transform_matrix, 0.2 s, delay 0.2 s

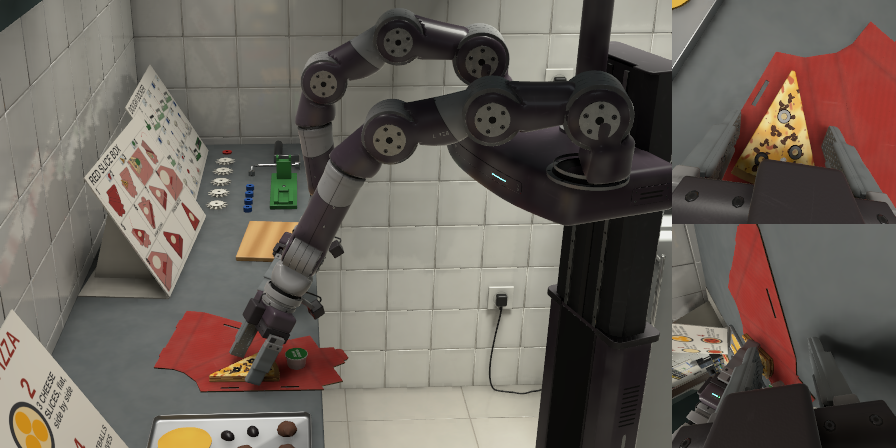R 482 -206 947, 68 46 -57, -48 -31 -82, 50. L 585 -18 926, 49 2 -87, 3 -100 0, 86. Base. Camera 918 1355 1824, -31 -86 -41, -94 34 0
right matrix: 0.555 -0.480 0.679 0.482 -0.831 -0.312 0.460 -0.206 -0.009 -0.820 -0.572 0.947; gripper: 0.050
left matrix: 0.868 0.035 0.495 0.585 0.030 -0.999 0.017 -0.018 0.495 0.000 -0.869 0.926; gripper: 0.086
base: 0.000 0.000 0.000

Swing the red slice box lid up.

left matrix: 0.868 0.034 0.495 0.578 0.030 -0.999 0.016 -0.019 0.495 0.001 -0.869 0.943
